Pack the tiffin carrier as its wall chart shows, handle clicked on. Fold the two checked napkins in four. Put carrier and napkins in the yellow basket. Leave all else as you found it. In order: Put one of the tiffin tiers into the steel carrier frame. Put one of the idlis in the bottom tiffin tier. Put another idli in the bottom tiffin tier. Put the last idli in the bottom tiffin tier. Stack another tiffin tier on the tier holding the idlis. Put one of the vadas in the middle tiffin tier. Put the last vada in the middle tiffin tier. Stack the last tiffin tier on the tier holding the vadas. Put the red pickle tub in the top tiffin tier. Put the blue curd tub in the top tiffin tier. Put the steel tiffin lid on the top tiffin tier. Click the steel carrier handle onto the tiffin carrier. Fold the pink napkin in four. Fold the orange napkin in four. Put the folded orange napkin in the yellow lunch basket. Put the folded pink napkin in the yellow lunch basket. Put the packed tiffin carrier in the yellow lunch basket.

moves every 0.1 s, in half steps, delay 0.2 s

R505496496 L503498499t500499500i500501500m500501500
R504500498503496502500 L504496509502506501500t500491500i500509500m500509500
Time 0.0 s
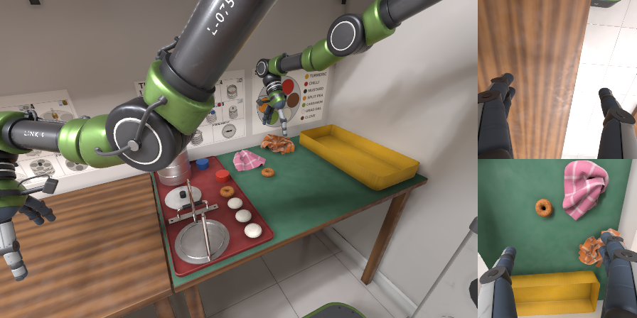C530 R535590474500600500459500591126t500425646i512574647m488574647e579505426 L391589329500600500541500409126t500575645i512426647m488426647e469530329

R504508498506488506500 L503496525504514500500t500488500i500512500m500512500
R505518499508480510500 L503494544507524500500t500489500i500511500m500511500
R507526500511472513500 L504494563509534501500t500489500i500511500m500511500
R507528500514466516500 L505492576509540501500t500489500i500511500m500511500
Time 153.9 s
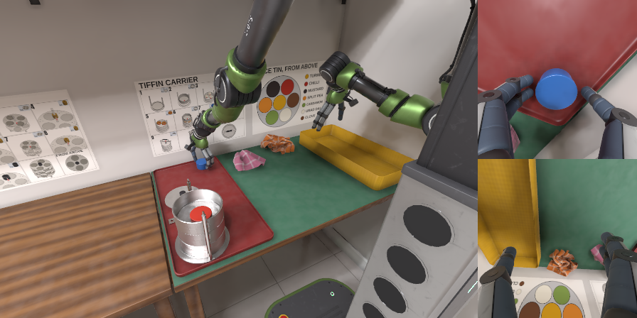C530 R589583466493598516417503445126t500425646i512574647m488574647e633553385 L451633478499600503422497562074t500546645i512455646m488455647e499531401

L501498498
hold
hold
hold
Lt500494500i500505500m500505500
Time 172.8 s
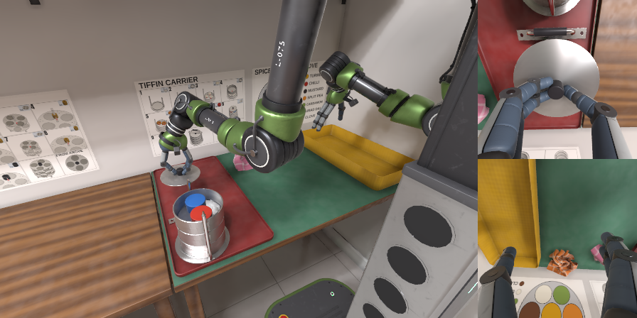C530 R589583466493598516417503445126t500425646i512574647m488574647e633553385 L443603417499600500405500469014t500516645i512485646m488485646e517552357

L535420439500478500500
L543448418500472500500
L550470406498470499500
L553486399498468499500
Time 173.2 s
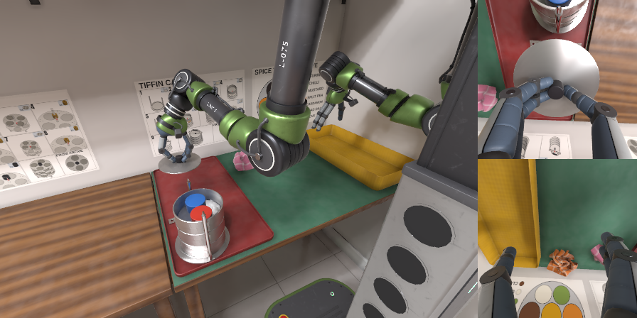C530 R588583466493598516417503445126t500425646i512574647m488574647e632553385 L448587410499600500409500460014t500516645i512485646m488485646e519552355

L554490397498468499500
L554492397500468500500
L554494397500468500500
L554500397500468500500
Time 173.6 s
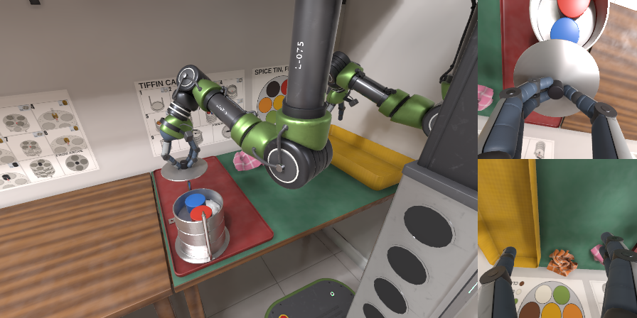C530 R589583466493598516417503445126t500425646i512574647m488574647e632553385 L456584393500600500417500444014t500516645i512485646m488485646e527553345

L553506399498470499500
L542508416498476499500
L531508437498484499500
L520504463
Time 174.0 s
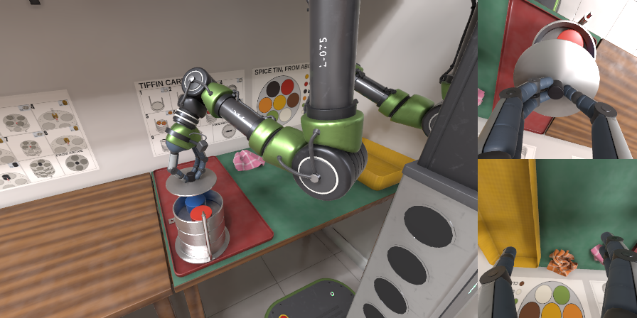C530 R589583466493598516417503445126t500425646i512574647m488574647e632553385 L465585377500600500429500430014t500516645i512485646m488485646e539552335

L510502483500496500500
hold
hold
hold
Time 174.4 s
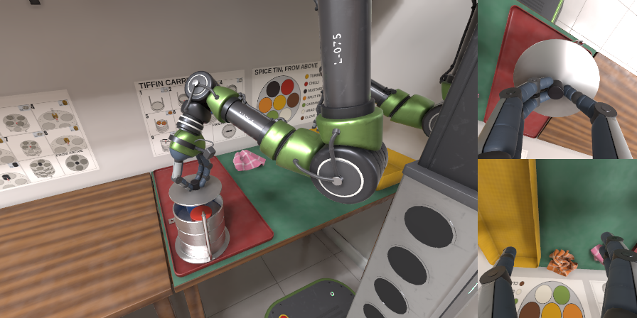C530 R589583466493598516417503445126t500425646i512574647m488574647e632553385 L468586371500600500433500426014t500516645i512485646m488485646e545550331

L501502498
L499506497
L500510496
L500512496
L502514497
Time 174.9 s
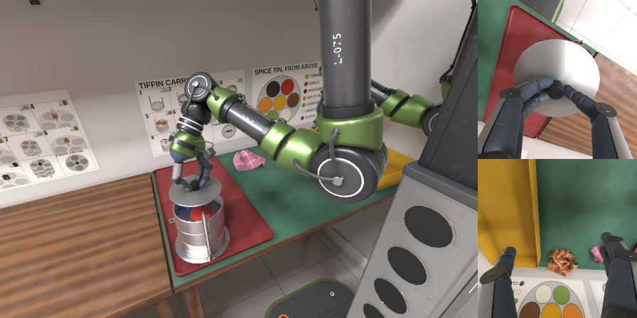C530 R589583466493598516417503445126t500425646i512574647m488574647e632553385 L468586371500600500433500426014t500516645i512485646m488485646e545550331

L501514498
L501514498
L501514498
L501514498
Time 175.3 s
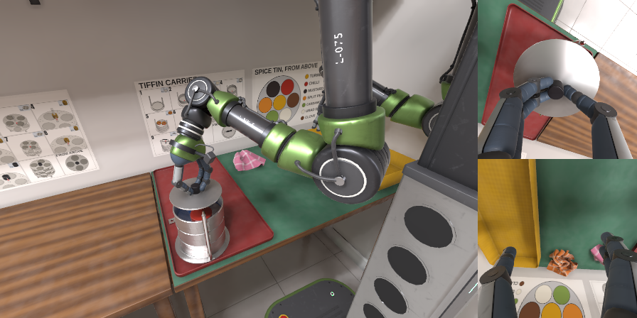C530 R589583466493598516417503445126t500425646i512574647m488574647e632553385 L468589370500600500433500426014t500516645i512485646m488485646e546550331

L501514498
L501514498
L502514497
L501512498
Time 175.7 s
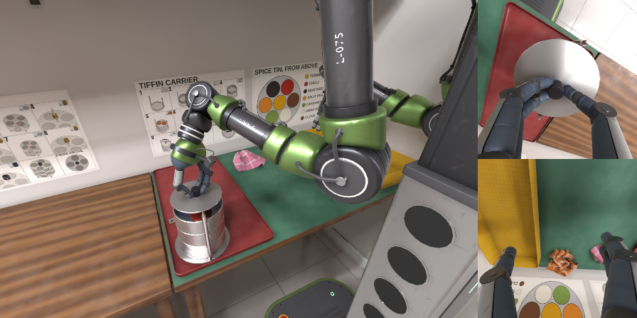C530 R589583466493598516417503445126t500425646i512574647m488574647e632553385 L468591370500600500433500426014t500516645i512485646m488485646e546550331

L501512498
L501512498
L501514498
L501514498
